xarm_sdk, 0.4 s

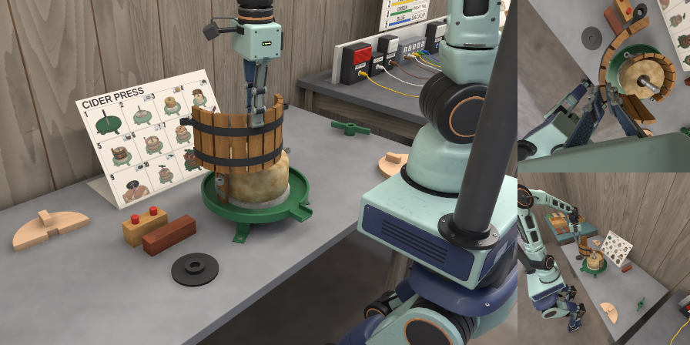R 348 190 332, 0 1 -100, 94 -33 -1, 10. Base. Camera -253 772 671, 62 -61 -49, -70 -71 1
arm.set_servo_cartesian([347.9, 189.8, 331.5, -179.6, -0.5, 70.4])
arm.set_gripper_position(64)
base.move(0.0, 0.0, 0.0)

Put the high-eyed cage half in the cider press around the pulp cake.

arm.set_servo_cartesian([338.0, 96.3, 307.1, -179.7, 0.2, 87.7])
arm.set_gripper_position(0)
base.move(-0.2, -0.2, 0.0)
